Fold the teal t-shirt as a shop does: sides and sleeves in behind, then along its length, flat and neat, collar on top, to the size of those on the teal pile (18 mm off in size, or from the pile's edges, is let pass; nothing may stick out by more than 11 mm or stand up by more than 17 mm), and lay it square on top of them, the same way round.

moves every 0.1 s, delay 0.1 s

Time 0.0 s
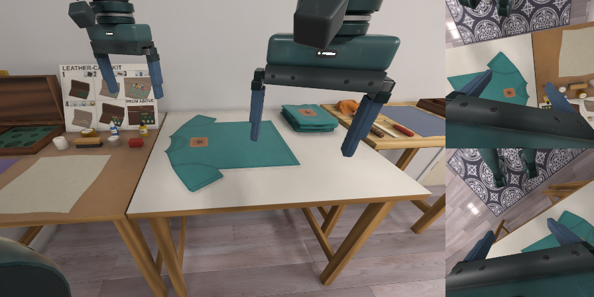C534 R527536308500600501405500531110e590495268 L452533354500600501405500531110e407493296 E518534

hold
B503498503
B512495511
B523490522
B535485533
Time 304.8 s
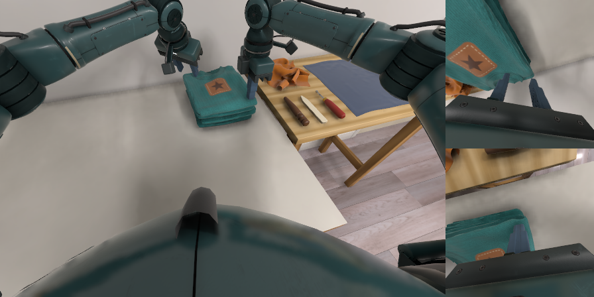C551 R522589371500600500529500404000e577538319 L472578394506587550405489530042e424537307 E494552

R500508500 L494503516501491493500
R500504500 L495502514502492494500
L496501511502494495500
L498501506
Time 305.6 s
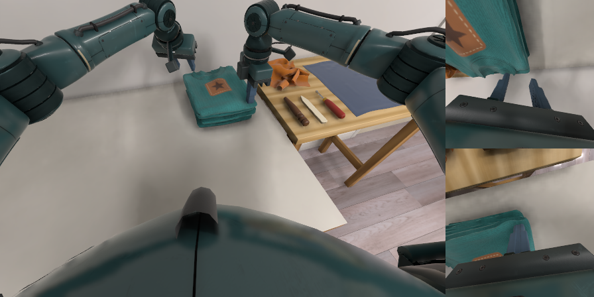C551 R522592371500600500529500404000e577539319 L469579402508585552401500515042e427539308 E494552

L499507501
L499511501
L499512501
L498512501
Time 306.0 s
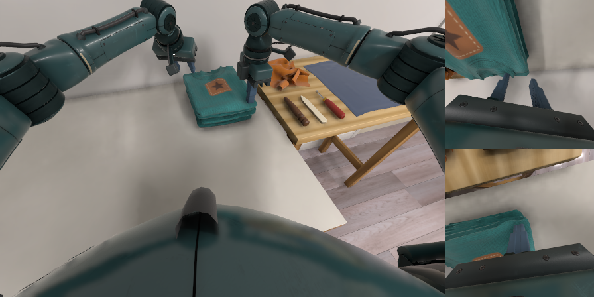C551 R522592371500600500529500404000e577539319 L469583402508585552401500516042e427541308 E494552

L498512501
L498511501
L499509501500500500493
hold
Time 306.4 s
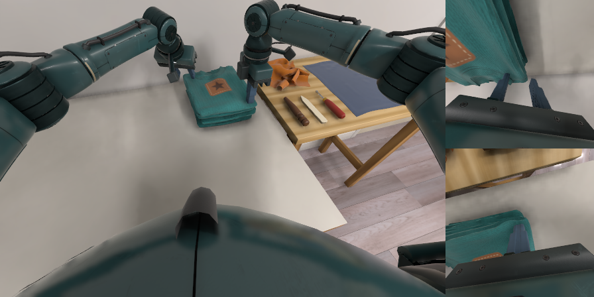C551 R522592371500600500529500404000e577539319 L468587402508585552401500515042e427544308 E494552

L502502500500500499486
hold
L501500500500500500493
L501500500
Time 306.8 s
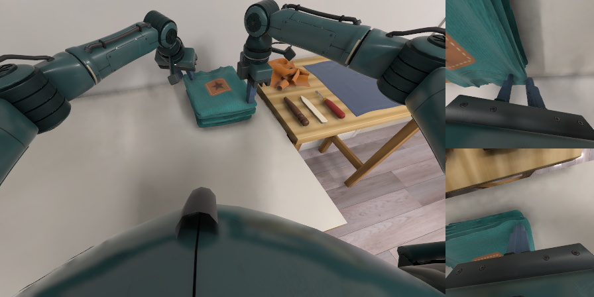C551 R522592371500600500529500404000e577539319 L468588403509585552401501515024e427544308 E494552

L502500500500500500493
hold
L501501500500500500493
L501500500500500500493
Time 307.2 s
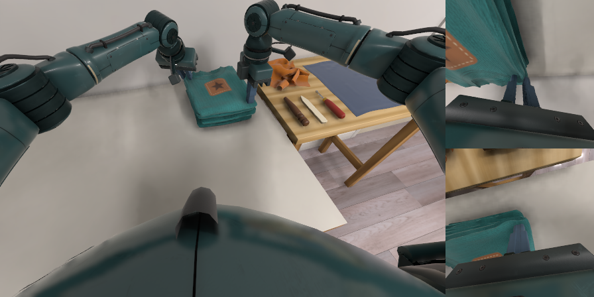C551 R522592371500600500529500404000e577539319 L469588403509585553401501515010e427544308 E494552

L502500500
L501500500500500500495
L501500500
L500499500
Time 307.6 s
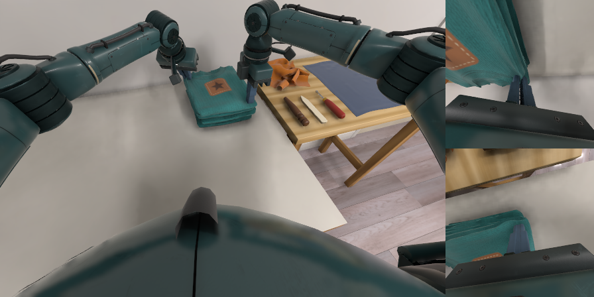C551 R522592371500600500529500404000e577539319 L469588402509585553401501515004e428544308 E494552

hold
L500499500
hold
hold
hold
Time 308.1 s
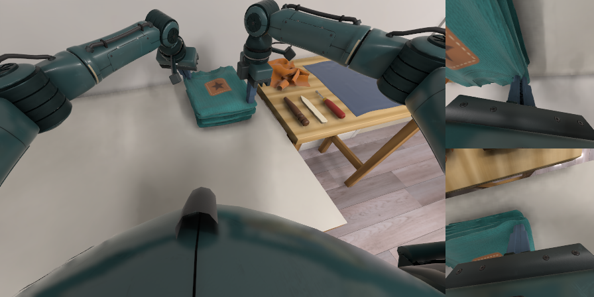C551 R522592371500600500529500404000e577539319 L469588402509585553401501515003e428544308 E494552

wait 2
L500498501
L499496501
L499495501
L499495502
hold
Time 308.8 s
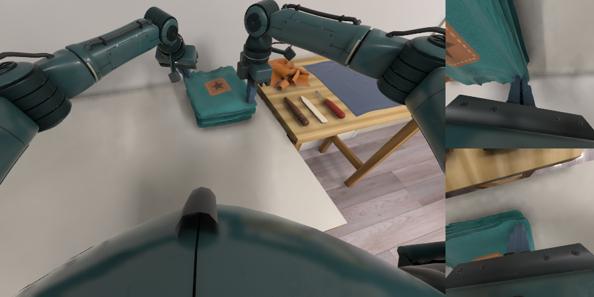C551 R522592371500600500529500404000e577539319 L469586403509585553401501515003e428543308 E494552

L499499503
L499500504501500500500
L499500505502500500500
L498500505
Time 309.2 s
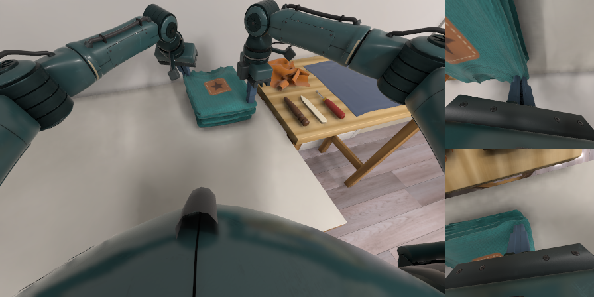C551 R522592371500600500529500404000e577539319 L469585404509584553401501516003e429543308 E494552

L498500504501500500500
L498500504501500500500
L499500503501500500500
L499500502
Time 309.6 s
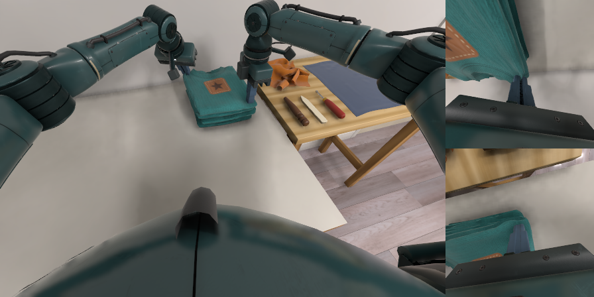C551 R522592371500600500529500404000e577539319 L468585406509583555401500516003e429543309 E494552

hold
hold
L500500500
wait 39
R500494500 L500501501
